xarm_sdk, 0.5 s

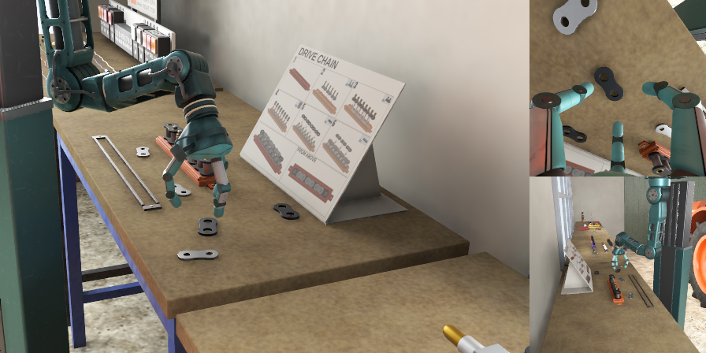R 77 -338 49, 1 1 -100, 42 91 1, 82, tips 0 -49 153, 43 25 153, -43 25 153. Base. Camera -903 -1024 551, 81 46 -35, 51 -86 4
arm.set_servo_cartesian([77.3, -338.0, 49.1, 179.3, 0.3, 155.3])
arm.set_gripper_position(473)
arm.move_thumb(0.0, -49.3, 152.5)
arm.move_index(43.0, 24.8, 152.5)
arm.move_middle(-42.6, 24.6, 152.6)
base.move(0.0, 0.0, 0.0)

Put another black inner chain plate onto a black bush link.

arm.set_servo_cartesian([64.4, -347.5, 28.1, 180.2, 0.1, 154.0])
arm.set_gripper_position(474)
arm.move_thumb(0.0, -49.5, 152.6)
arm.move_index(42.2, 24.3, 152.6)
arm.move_middle(-42.8, 24.4, 152.8)
base.move(-0.2, 0.0, 0.0)
